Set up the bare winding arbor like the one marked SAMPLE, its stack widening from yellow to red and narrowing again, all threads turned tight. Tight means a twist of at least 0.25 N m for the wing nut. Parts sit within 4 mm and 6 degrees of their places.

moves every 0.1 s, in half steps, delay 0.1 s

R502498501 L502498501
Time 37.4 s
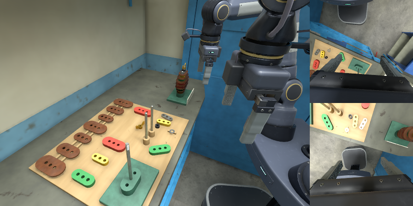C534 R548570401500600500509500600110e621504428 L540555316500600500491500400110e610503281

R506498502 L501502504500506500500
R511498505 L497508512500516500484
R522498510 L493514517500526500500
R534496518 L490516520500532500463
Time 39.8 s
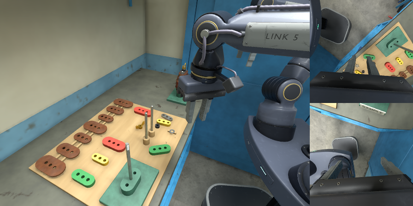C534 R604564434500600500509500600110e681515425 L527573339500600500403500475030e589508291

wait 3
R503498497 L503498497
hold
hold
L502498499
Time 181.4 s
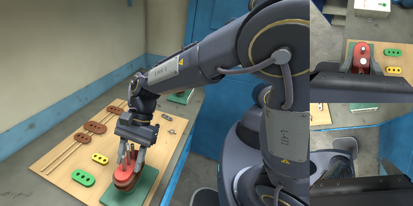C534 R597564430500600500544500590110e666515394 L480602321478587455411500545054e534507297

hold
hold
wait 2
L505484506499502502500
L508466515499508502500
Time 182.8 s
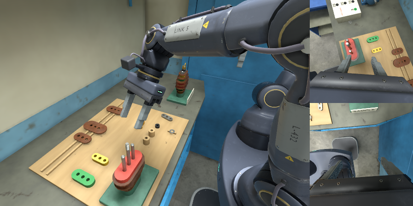C534 R597564430500600500544500590110e666515394 L480575341462587468435500576059e541504295

L437482575500536500500
L431502574500536500500
L429520567501536502500
L427534564501536502500
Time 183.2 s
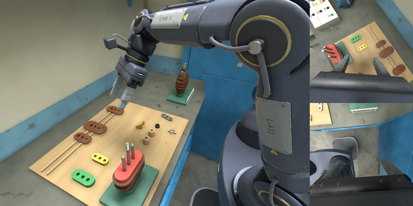C534 R597564430500600500544500590110e666515394 L467570357455587478457501590068e534507304

L429548559502536501500
L435558554502536501500
L438566551501536502500
L443570548501536502500
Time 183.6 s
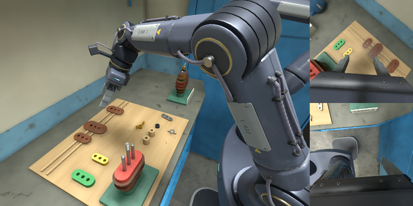C534 R597564430500600500544500590110e666515394 L452579371451587491482501598068e524514312

L447574545502534501500
L450578542502534501500
L455584541502536501500
L460588538502536501500
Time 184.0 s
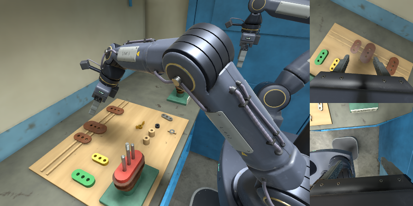C534 R597564430500600500544500590110e666515394 L440595381450587504508501600068e514524317

L467584534502536501500
L473578530502536501500
L481560522502532501500
L490538512502524501500
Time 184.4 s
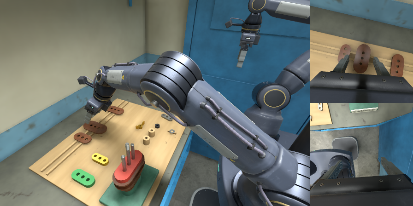C534 R597564430500600500544500590110e666515394 L433613389453587517534500594068e505536320

L498516506502514501500
L500504500
hold
hold
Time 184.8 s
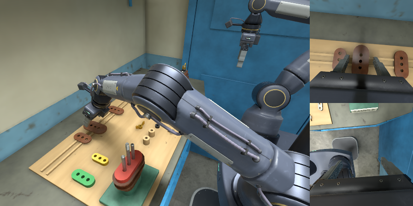C534 R597564430500600500544500590110e666515394 L431618391455587523545500589068e502540319

L502510499
L505520497
L503528497
L501530496
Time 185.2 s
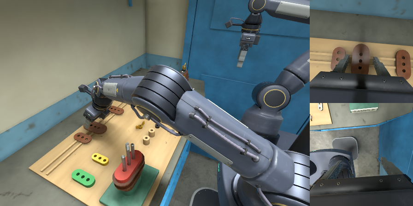C534 R597564430500600500544500590110e666515394 L431621391456587523545500589068e501541319

L501526498
L502518499499500502479
L502510499
L502504499500500500500
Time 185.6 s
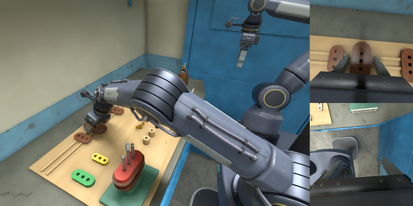C534 R597564430500600500544500590110e666515394 L431627390455586522545500589068e500543320

L501500498
hold
hold
hold
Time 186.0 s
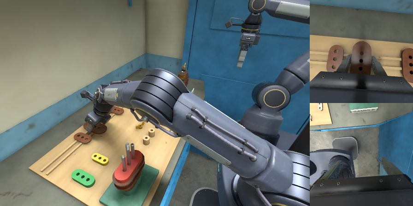C534 R597564430500600500544500590110e666515394 L431627390455587522545500589057e500543320

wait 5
L502496499
hold
hold
hold
L501488496500496500500
L504474493500490500500
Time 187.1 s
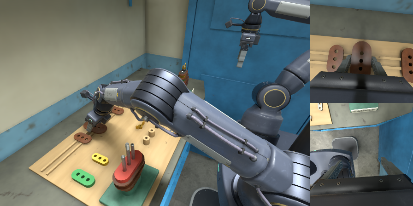C534 R597564430500600500544500590110e666515394 L431627390455587522545500590057e500543320

L514454479500478500500
L527442464500468500500
L533432451500462500500
L537428444500460500500
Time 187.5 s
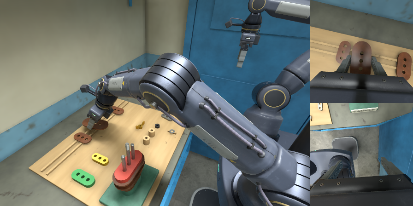C534 R597564430500600500544500590110e666515394 L435617385452586514528500596057e505535320

L539428443498460499500
L541432443498462499500
L542434439500462500500
L543434435500462500500
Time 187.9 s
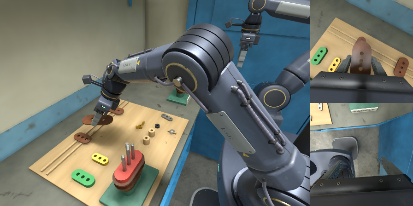C534 R597564430500600500544500590110e666515394 L443602373449586500499500600057e515523316

L543438437499462498500
L543440437499460498500
L545442436500460500500
L547444432500462500500
